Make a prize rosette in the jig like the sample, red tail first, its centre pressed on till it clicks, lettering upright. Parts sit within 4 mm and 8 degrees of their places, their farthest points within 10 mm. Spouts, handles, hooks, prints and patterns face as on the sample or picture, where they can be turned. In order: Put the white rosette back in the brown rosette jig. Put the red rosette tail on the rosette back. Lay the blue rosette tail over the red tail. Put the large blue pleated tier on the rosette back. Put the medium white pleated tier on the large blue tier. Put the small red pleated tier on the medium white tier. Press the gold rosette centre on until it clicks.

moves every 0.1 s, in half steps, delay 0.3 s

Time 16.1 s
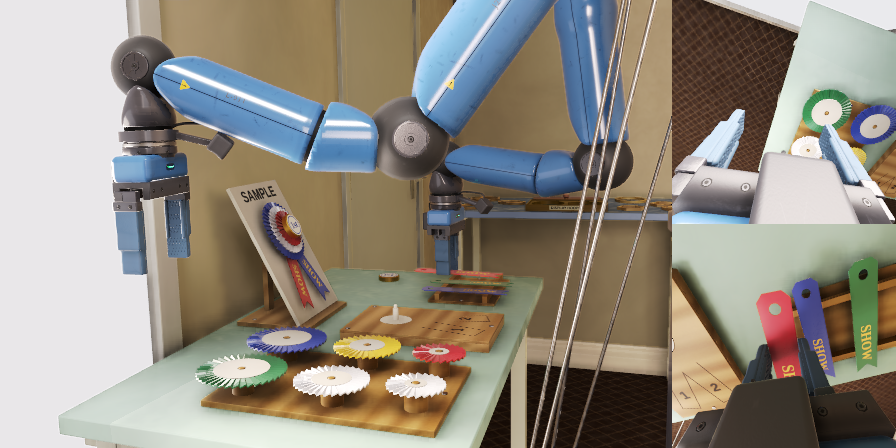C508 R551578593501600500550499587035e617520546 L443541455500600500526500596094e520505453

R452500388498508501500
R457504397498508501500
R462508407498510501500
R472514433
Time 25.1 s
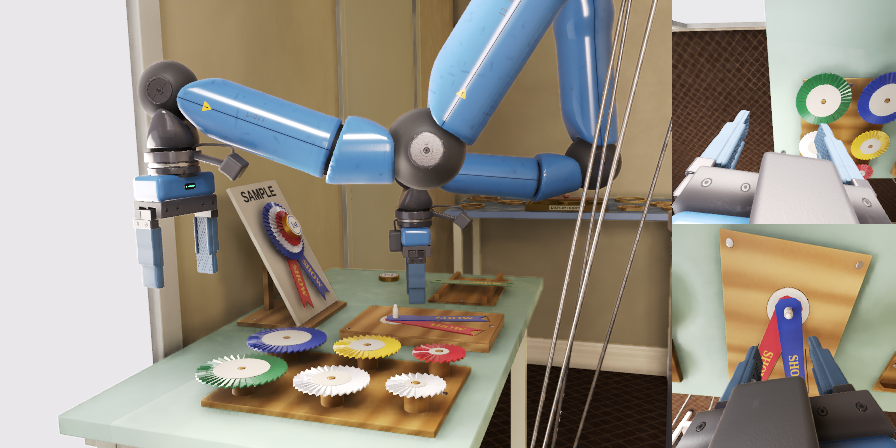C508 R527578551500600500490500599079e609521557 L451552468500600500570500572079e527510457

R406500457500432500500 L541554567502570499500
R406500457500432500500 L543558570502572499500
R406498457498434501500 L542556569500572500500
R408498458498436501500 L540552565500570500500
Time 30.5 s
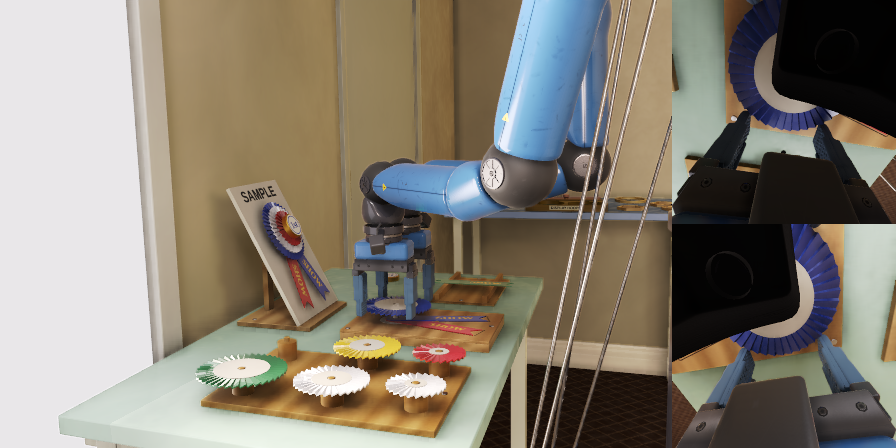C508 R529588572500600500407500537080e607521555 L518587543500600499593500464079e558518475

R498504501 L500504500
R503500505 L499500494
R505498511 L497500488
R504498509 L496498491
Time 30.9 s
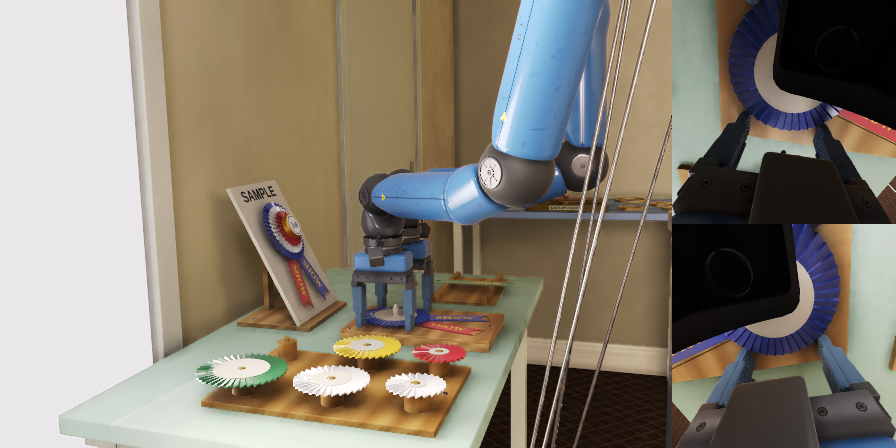C508 R529590572500600500407500536080e606522555 L517590543500600500593500464079e558518476

hold
R500500500
hold
hold
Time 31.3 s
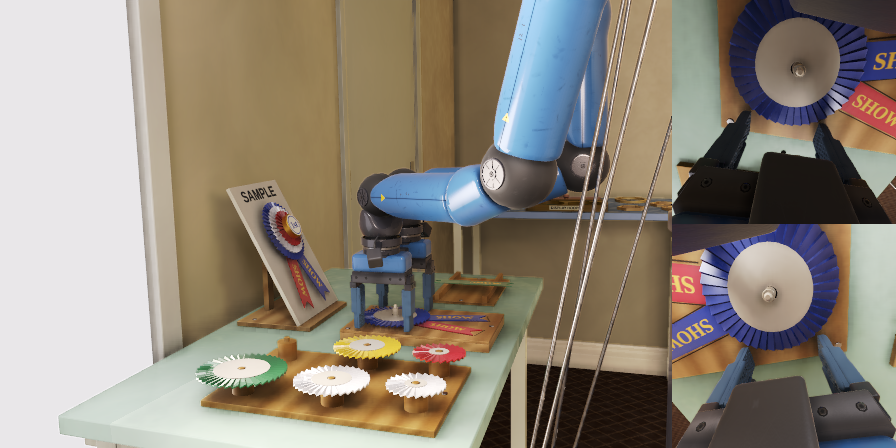C508 R529590574500600500407500537080e606522555 L517589541500600500593500464079e558518474

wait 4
R501478497 L502480499
R499456494500500500478 L499460494500500500479
R491446467 L490448469
R478446433 L479448439
R469464404 L472466409
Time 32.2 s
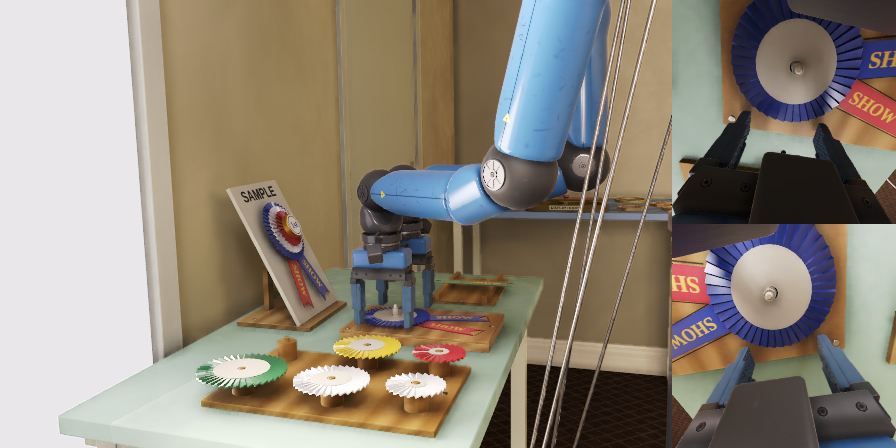C508 R529585573500600500407500537080e607521555 L517585541500600500593500464079e559518473

R463486387 L464488389
R461498379 L462498381
R460500377 L461500383
R460502377 L461500383
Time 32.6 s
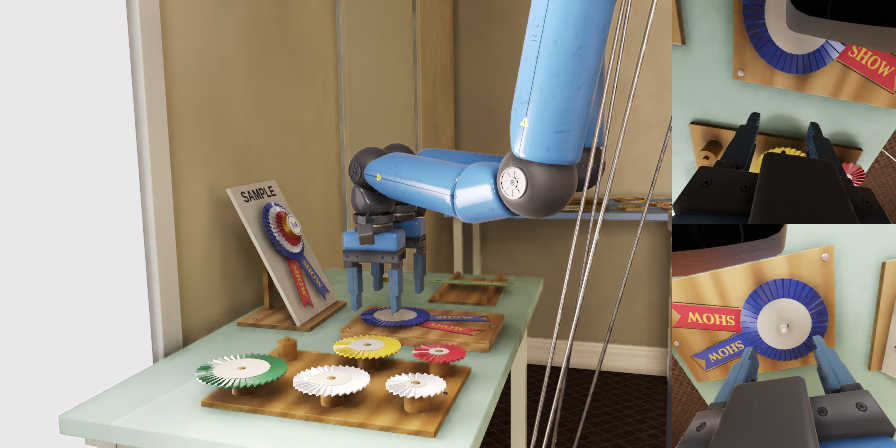C508 R523577554500600501407500537058e603522556 L511578523500600501593500464058e563521462

R459500380 L463500382
R461500379 L463500382
R460500377 L461500383
R460500377 L461500383
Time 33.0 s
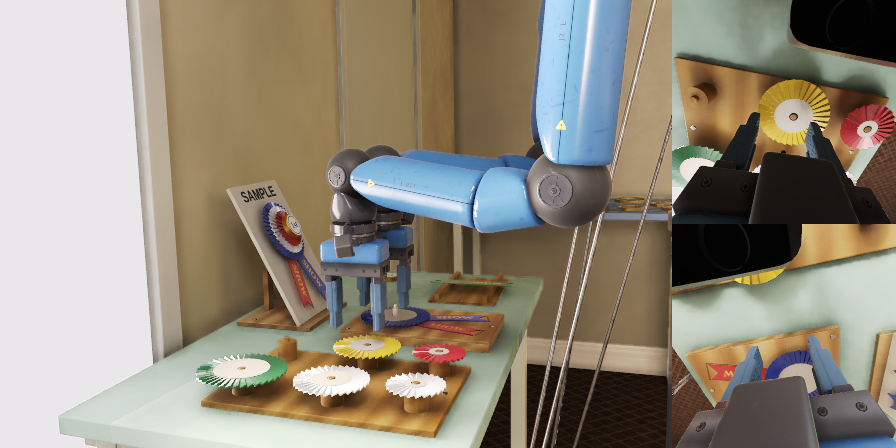C508 R514577527500600501407500537058e590521553 L502577497501600501593500464058e570522454

R459500380 L463502382
R463500387 L465502390
R466502399 L466502403
R475508425 L476508427
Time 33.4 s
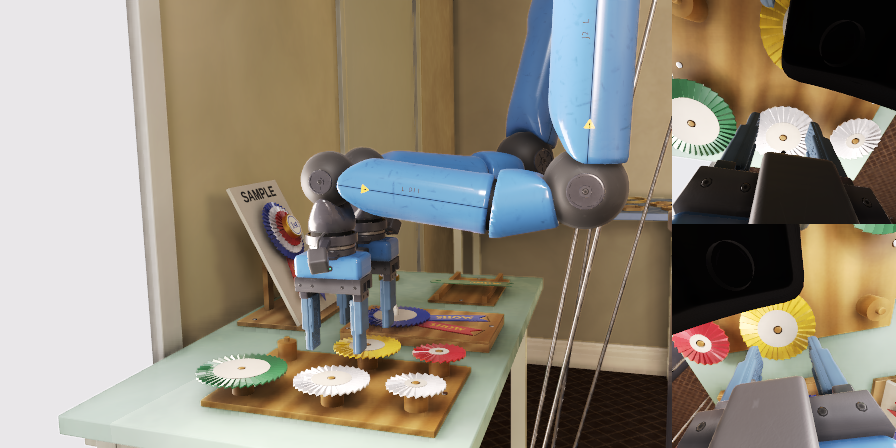C508 R506577501500600501407500537058e575517541 L495577471501600501593500464058e572522452

R484512454 L484512454
R495508480 L492508479
hold
hold
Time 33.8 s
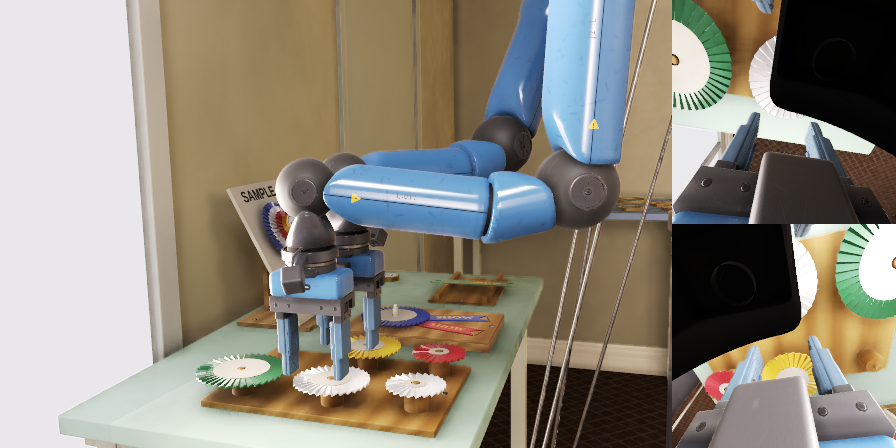C508 R500579483500600500407500537058e565510530 L489579455501600501593500464058e569522452

hold
hold
R499500498
R499508498 L500508500
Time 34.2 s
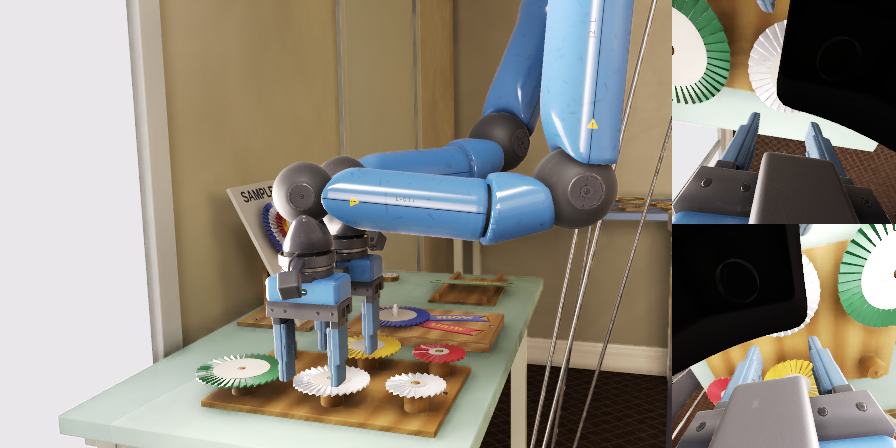C508 R500579483500600500407500537058e564510530 L489579454500600500593500464058e569522452

R497520499 L500520500
R497526499 L501526502
R499524498 L502524504
R499516494 L501518506
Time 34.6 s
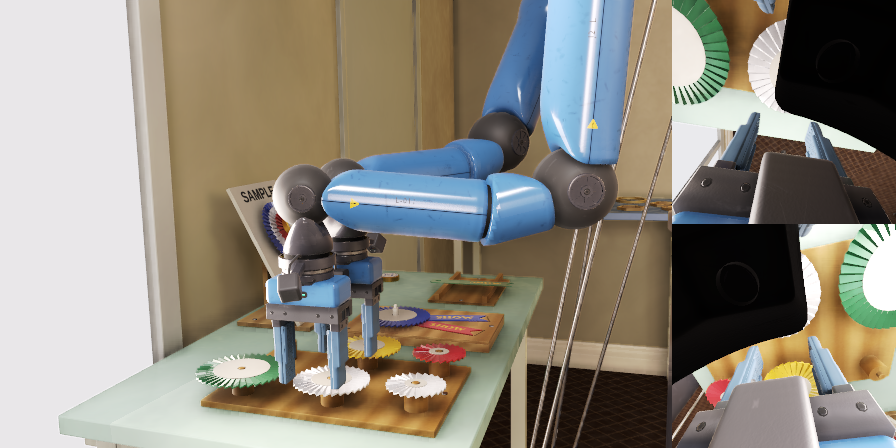C508 R500582483500600500407500537058e564510529 L489582454500600500593500464058e569522452

R497508490 L503508510
R498502492 L503500507
hold
R497498495
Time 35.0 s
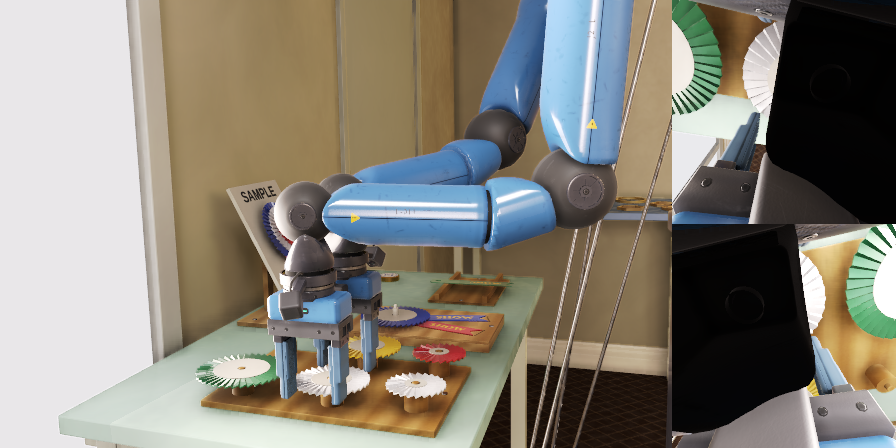C508 R500585481500600500407500537058e562508528 L489586456500600500593500464058e569522452

L502500504
hold
R498486496 L502490504
R498466496 L503470505
R506458517 L509458527501500502500
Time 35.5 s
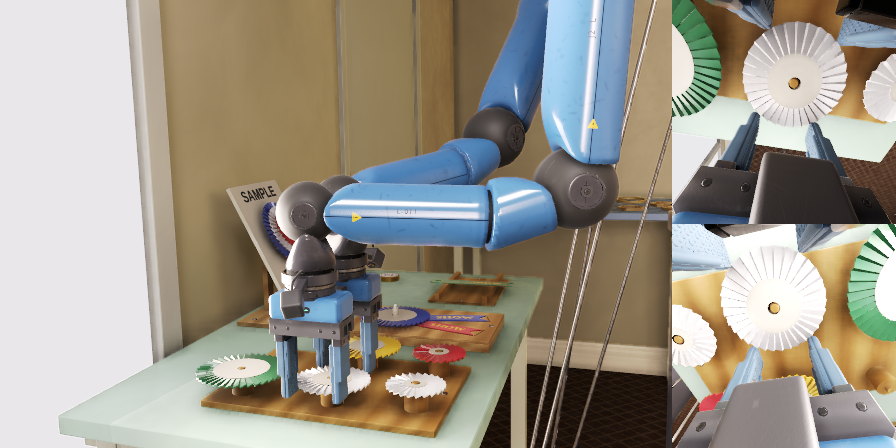C508 R500585481500600501407500536058e562508527 L489585456500600500593500463058e569522452

R518460556 L522462563
R529472588 L533474595
R534486608 L541486616
R538496615 L541496622
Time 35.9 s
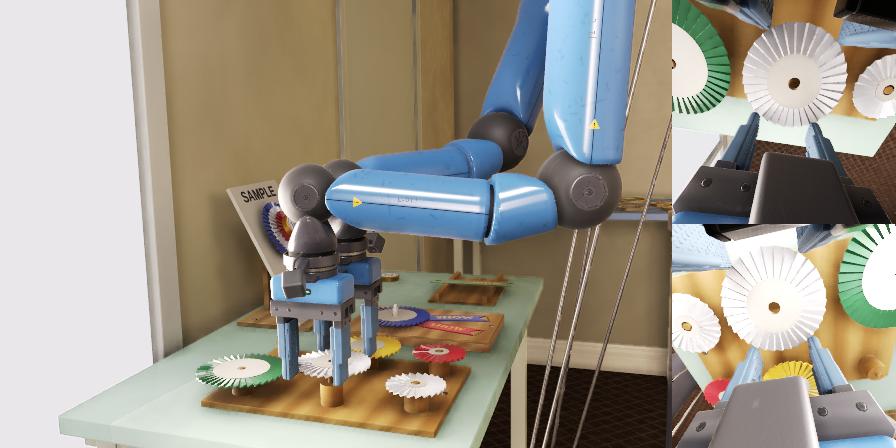C508 R501578487500600501407500536058e567512533 L491578461499600499593501463058e571522452

R538498615 L541500622
R536498616 L540500623
R535498614 L539498621
R538498615 L541498622
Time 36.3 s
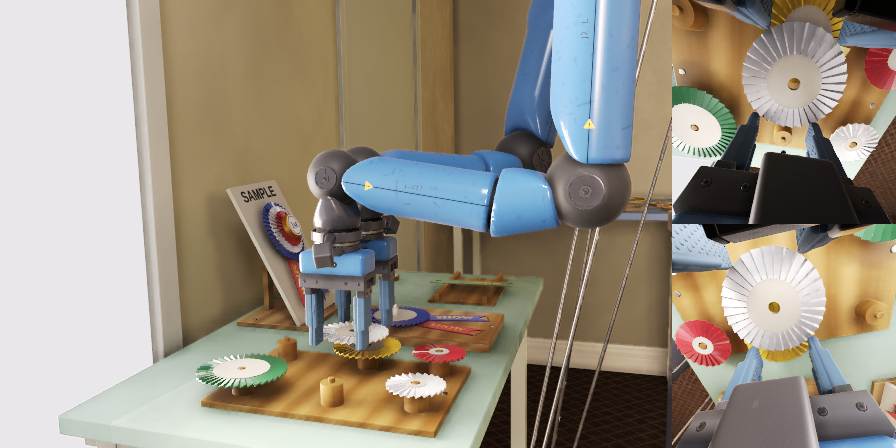C508 R511577516500600500407500536058e582519547 L501577490499600498593501463058e572522452

R539498617 L542498624
R537498618 L542498624
R537498618 L540498625
R534502612 L540500619
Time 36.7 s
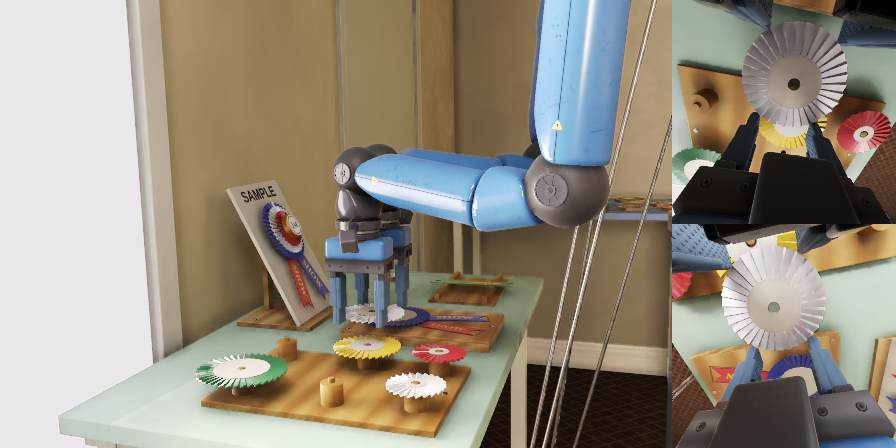C508 R519577541500600500407500536058e596522555 L509577516499600499593501463058e566521458

R532506602 L535504610
R525514579 L528512586
R516522548 L520522555
R508520521 L511522528
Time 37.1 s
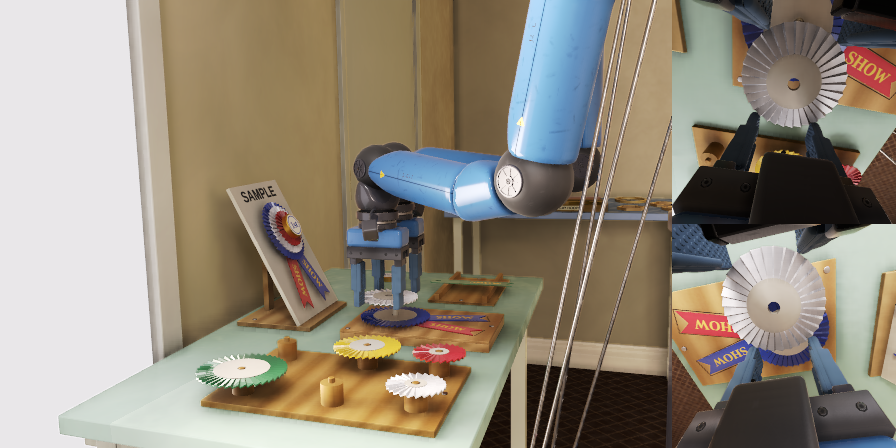C508 R527578565500600500407500536058e605522556 L516578540499600499593501463058e560519471

R500510504
hold
hold
hold
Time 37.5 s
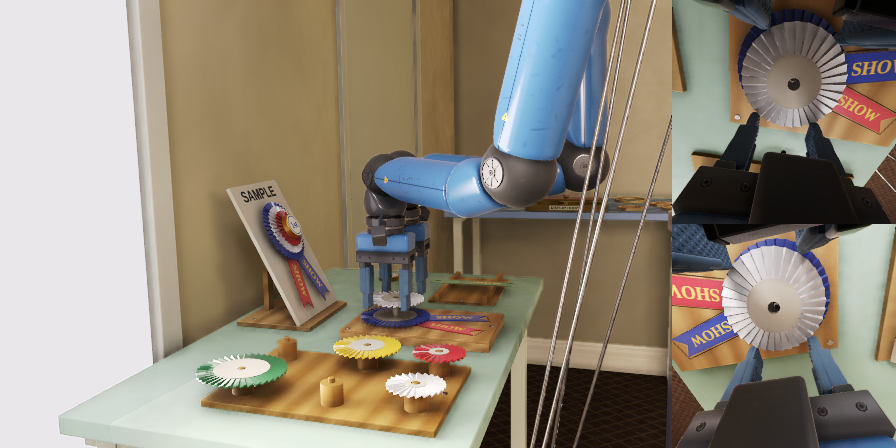C508 R528582570500600500407500536058e607521555 L518582544499600499593501463058e559518476

hold
R496504502 L500504509
R497512504 L501512511
R496518502 L500518509
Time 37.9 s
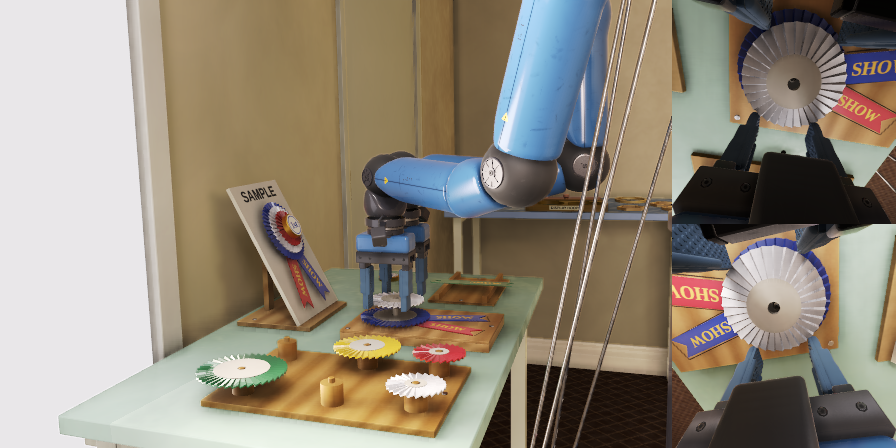C508 R528582570500600500407500536058e607521555 L518582544499600499593501463058e559518476

R497520499 L501520506
R496518497 L500518504
R496516497 L500516504
R497514499 L501514502
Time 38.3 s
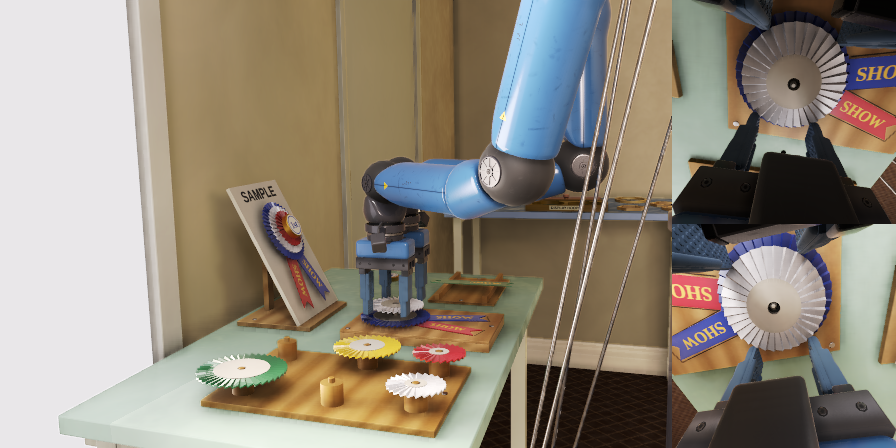C508 R528585571501600500407500536058e606521555 L518585545499600499593501463059e558517477

R498510501 L498510501
R501504506 L497506495
R503500512 L495502489
L497498490
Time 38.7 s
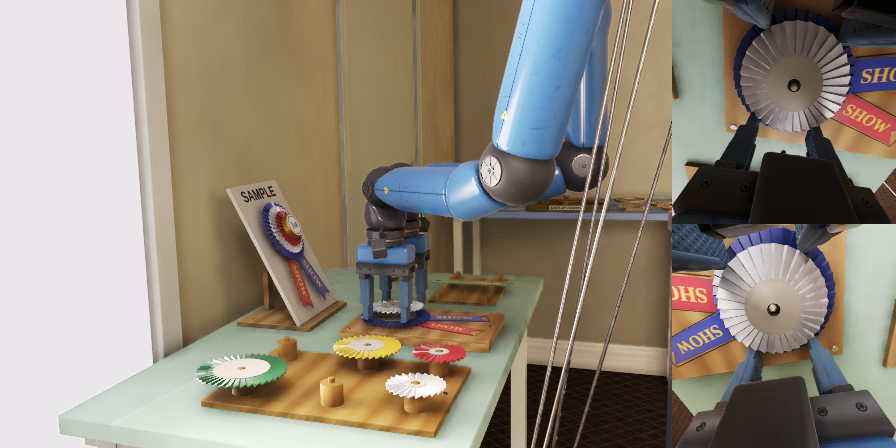C508 R528587571500600500407500536058e606522555 L518587545499600500593501464058e558517477

hold
hold
hold
hold
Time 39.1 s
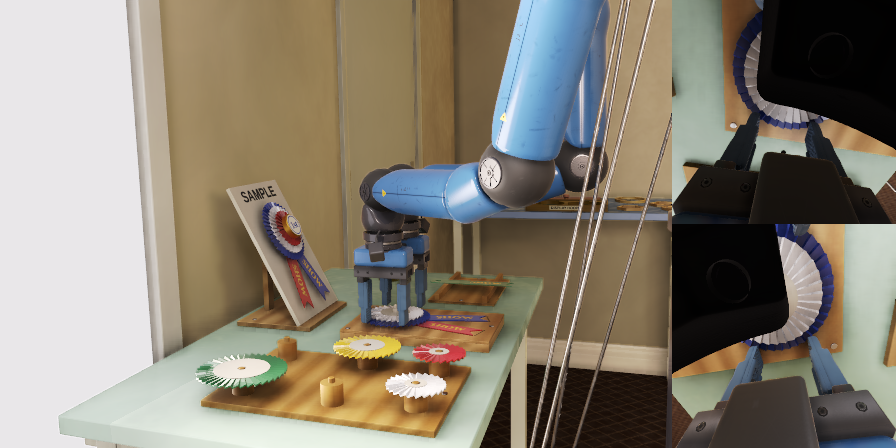C508 R529587572500600500407500537058e606522555 L517587544499600500593501463058e558518476

hold
L498500501
L498500501
hold
